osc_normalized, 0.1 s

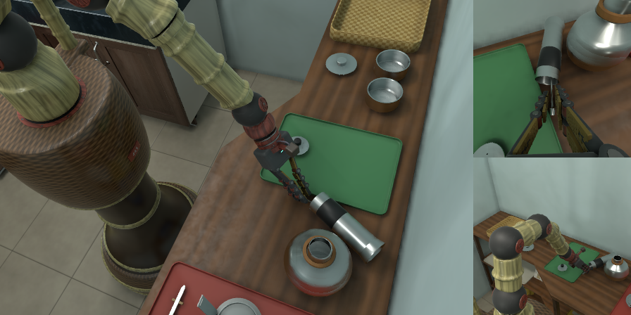R 686 13 38, 52 -25 -82, -42 -91 1, 14. Base. Camera 766 -427 930, -27 47 -84, 94 31 -13

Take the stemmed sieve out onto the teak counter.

[0.000, 0.001, -0.017, -0.001, 0.002, 0.006, 0.79, 0.000, 0.000, 0.000]
